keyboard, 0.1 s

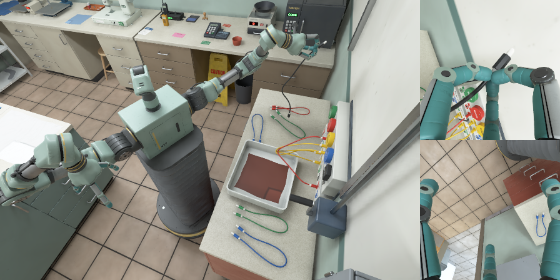R -443 691 345, 0 100 0, 100 0 10, 142, tips 0 -82 147, 71 41 147, -71 41 147. L 433 587 934, 91 39 12, 39 -92 3, 1, tips 0 10 131, 8 0 135, -8 0 135. Base. Camera 1132, -6 79 61, 100 8 0

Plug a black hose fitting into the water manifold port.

L> a2 f2 e1 j2 x1
